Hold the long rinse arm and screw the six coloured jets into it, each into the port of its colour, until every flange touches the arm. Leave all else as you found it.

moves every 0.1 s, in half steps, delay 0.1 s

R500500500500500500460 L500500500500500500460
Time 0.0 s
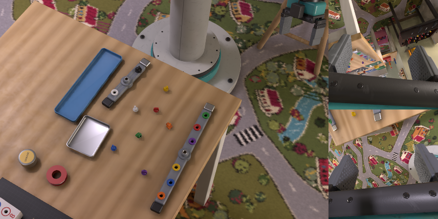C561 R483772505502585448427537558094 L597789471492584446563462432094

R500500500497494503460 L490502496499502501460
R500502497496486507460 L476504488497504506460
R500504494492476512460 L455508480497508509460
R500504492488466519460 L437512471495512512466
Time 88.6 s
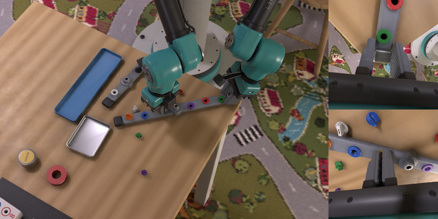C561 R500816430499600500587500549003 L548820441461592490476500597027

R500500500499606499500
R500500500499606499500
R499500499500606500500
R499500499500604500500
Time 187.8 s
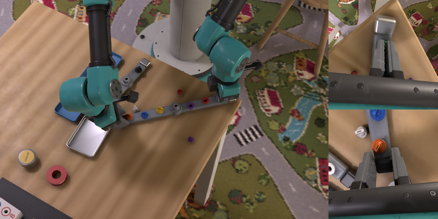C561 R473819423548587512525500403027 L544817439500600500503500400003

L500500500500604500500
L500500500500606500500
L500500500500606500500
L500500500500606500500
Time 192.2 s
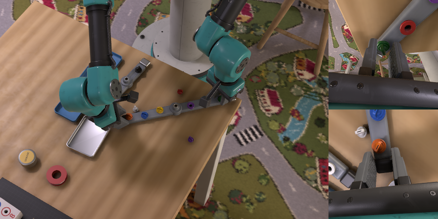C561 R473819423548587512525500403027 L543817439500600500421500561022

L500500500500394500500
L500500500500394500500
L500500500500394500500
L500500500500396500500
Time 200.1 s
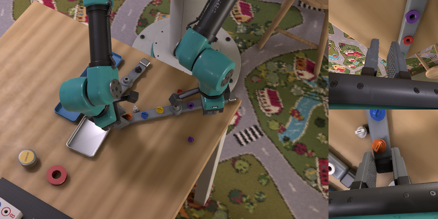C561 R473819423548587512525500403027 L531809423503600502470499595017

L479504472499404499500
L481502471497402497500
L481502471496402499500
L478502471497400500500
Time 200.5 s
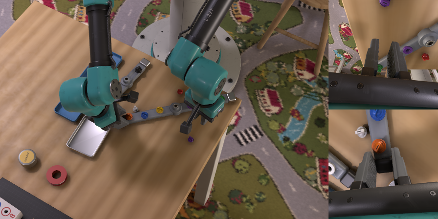C561 R473819423548587512525500403027 L527809417503600502414501550017

L478502471497404500500
L479502472497410500500
L482502475497414500500
L484500479497428500500
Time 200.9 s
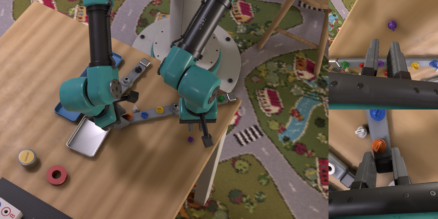C561 R473819423548587512525500403027 L522810411501600501402502481017

L485500484497442503500
L490500488499454501500
L494502492499470501500
L497500494499484501500
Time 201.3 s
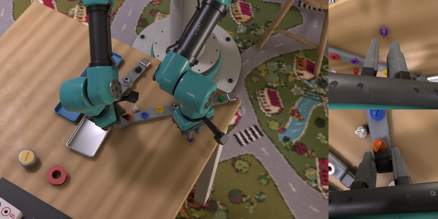C561 R473819423548587512525500403027 L519810408500600500419500442017

hold
hold
L501512499
L504524498
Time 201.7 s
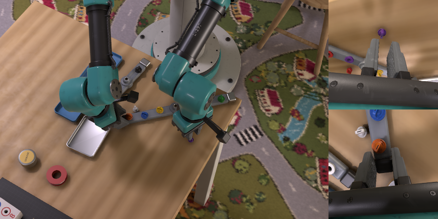C561 R473819423548587512525500403027 L519810408500600500420500440017

L506534500500498500500
L506538500
L504534498
L503524500
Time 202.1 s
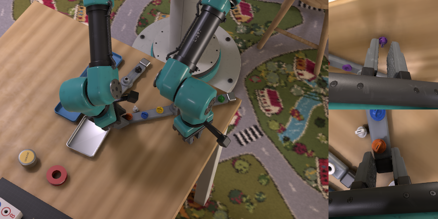C561 R473819423548587512525500403027 L520818407500600500421500439017

L501512501
L500506500
hold
L500500500500500500483
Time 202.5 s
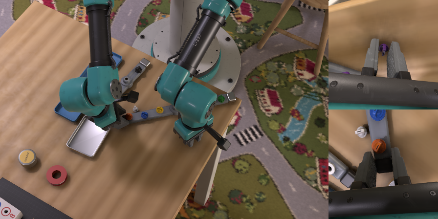C561 R473819423548587512525500403027 L521820407500600500421500439017

hold
hold
hold
hold
hold
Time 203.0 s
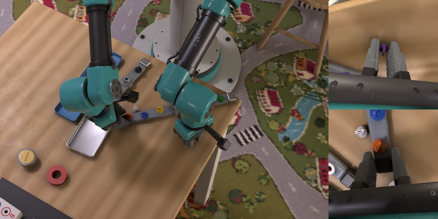C561 R473819423548587512525500403027 L521820407500600500421500439004

hold
hold
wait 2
L500484500
L500466503
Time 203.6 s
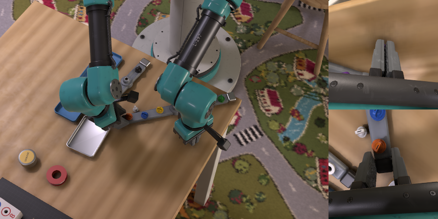C561 R473819423548587512525500403027 L521820407500600500421500439003

L499450518501504499500
L501448540501510499500
L501458566501514499500
L500476585501518499500
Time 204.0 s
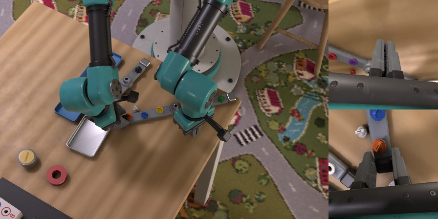C561 R473819423548587512525500403027 L521810413500600500418500443003

L499486584500518500500
L501490572500514500500
L499494554500510500500
L500496535501508501500
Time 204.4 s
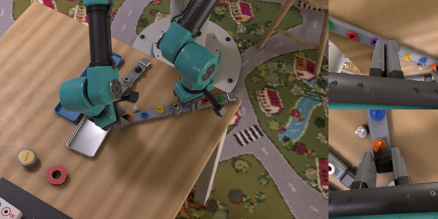C561 R473819423548587512525500403027 L521807430501600500412501453003

L501498517
L500500506
hold
hold
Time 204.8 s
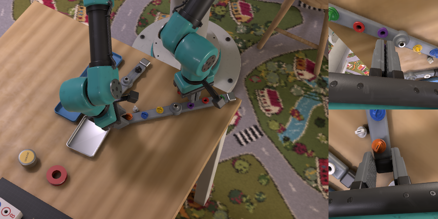C561 R473819423548587512525500403027 L521806434500600500410500455003

L500516500500502500500
L500532500
L503538500499502499500
L501534501497502500500
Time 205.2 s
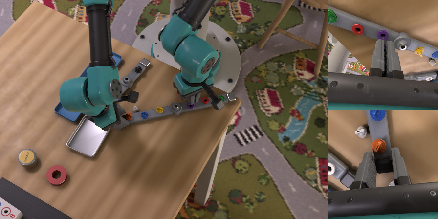C561 R473819423548587512525500403027 L521811434500600500410500456003

L500528500499502501500
L500518500500508500500
L500510500500544500500
L500504500500584500500
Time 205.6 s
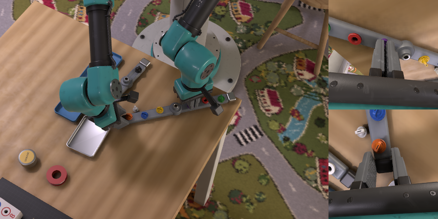C561 R473819423548587512525500403027 L521816434500600500407500463003

L500502500500602500500
L500502500500604500500
L500502500500604500500
L500502500500606500500
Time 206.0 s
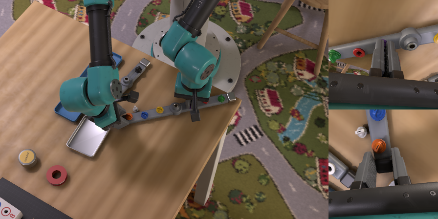C561 R473819423548587512525500403027 L521816434500600500407500536003

L500502500499606499500
L500502500499606499500
L500502500500604500500
L501502499500604500500
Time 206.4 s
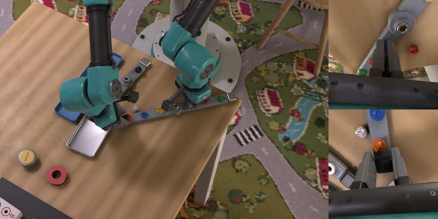C561 R473819423548587512525500403027 L521816434500600500461500592003

L501502499500604500500
L501502501499606499500
L501502501499604499500
L500502500501606499500
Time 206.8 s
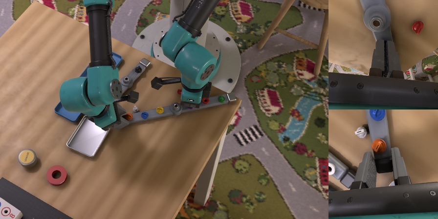C561 R473819423548587512524500403027 L521816434500600499538501593003

L500502500501604499500
L500502500500604500500
L500502500500604500500
L501502499500606500500
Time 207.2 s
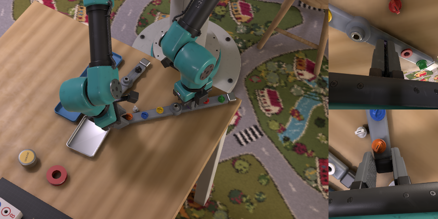C561 R473819423548587512524500403027 L521816434500600500592500539003

L500502500500606500500
L500502500500604500500
L500502500500596500519
L500502500500562500500
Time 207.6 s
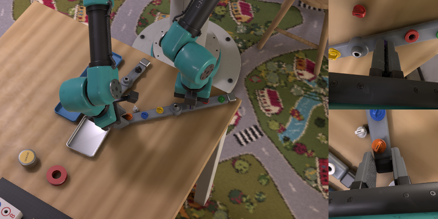C561 R473819423548587512524500403027 L521816434500600500592500462004

L500502500500516500500
L500500500500460500500
L500500500500416500500
L500500500500398500500
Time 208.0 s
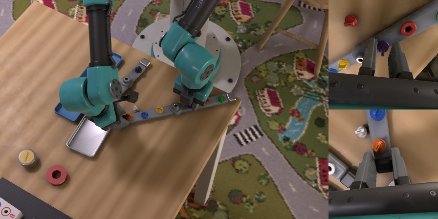C561 R473819423548587512525500403027 L521816434500600500594500466022

L500500500500396500500
L500498500500394500500
L500498500500394500500
L499500499500394500500
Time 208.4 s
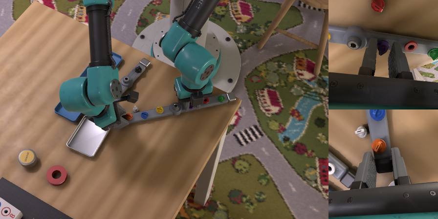C561 R473819423548587512525500403027 L521816434500600500591500542022

L499500499500394500500
L500500500500394500500
L500500500500394500500
L500500500500394500500
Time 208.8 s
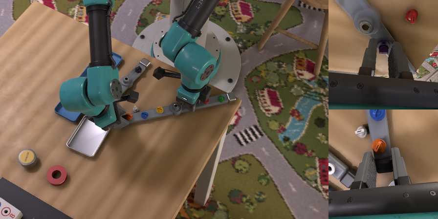C561 R473819423548587512525500403027 L521816434500600500533500595022

L500500500500394500500
L500500500500396500500
L500500500500396500500
L500500500500394500500
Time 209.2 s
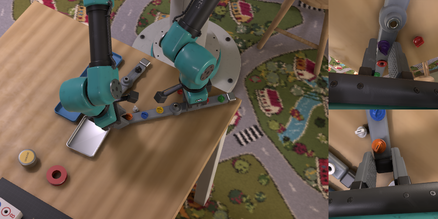C561 R473819423548587512525500403027 L521816434500600500455500590022

L500500500500394500500
L500500500500394500500
L500500500500394500500
L500500500500394500500
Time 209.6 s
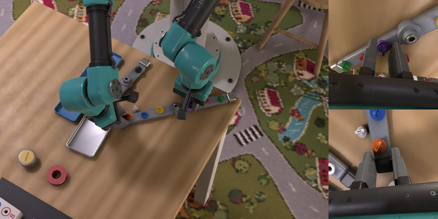C561 R473819423548587512525500403027 L521816434500600500405500530022

L500500500500394500500
L500500500500396500500
L500500500500396500500
L500500500500396500500
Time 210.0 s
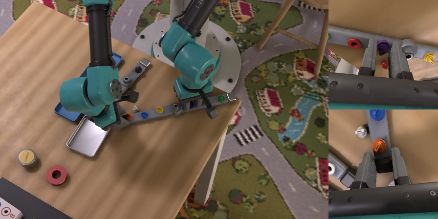C561 R473819423548587512525500403027 L521816434500600500412500453022

L500500500500396500500
L500500500499396501500
L500500500499396501500
L500500500500396500500
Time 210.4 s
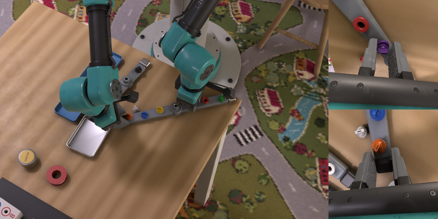C561 R473819423548587512525500403027 L521816434500600500472500404022

L500500500500396500500
L500500500500394500500
L500500500500422500500
L500500500500466500500
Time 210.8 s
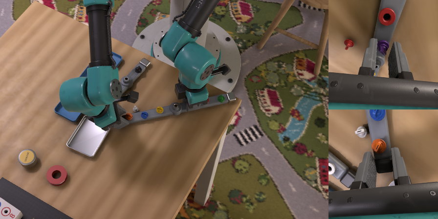C561 R473819423548587512525500403027 L521816434500600500547500412022

hold
hold
L500500500500500500478
hold
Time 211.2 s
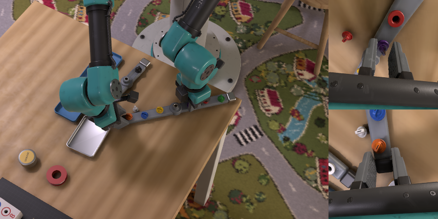C561 R473819423548587512525500403027 L521816434500600500554500416022

hold
hold
hold
hold
hold
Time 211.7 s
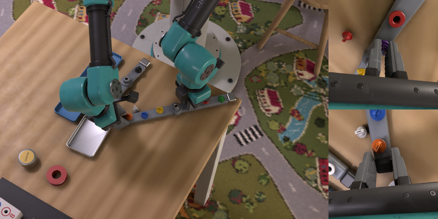C561 R473819423548587512524500403027 L521816434500600500554500416003

hold
L500502500500502500500
L500502500500528500500
L500502500500570500500
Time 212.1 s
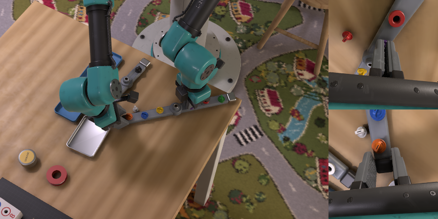C561 R473819423548587512524500403027 L521816434500600500540500408003

L500502500500596500500
L500502500500604500500
L500502500500606500500
L500502500500606500500
